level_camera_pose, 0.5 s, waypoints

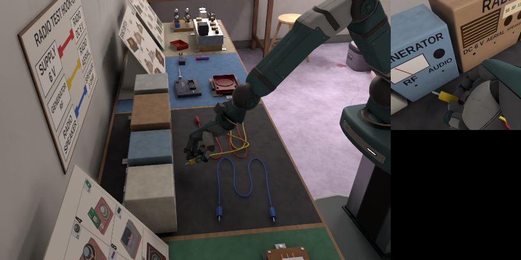R -20 617 725, -27 68 -68, -70 34 62, 0, tips 18 36 106, 19 56 107, 7 44 65. Base. Camera 655, -2 57 82, 100 3 0
R495654431473568432430534562000t500500500i500500500m500500500 B500500500

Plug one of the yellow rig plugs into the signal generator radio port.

R496651425467563430476566571000t502520487i505481486m500501498
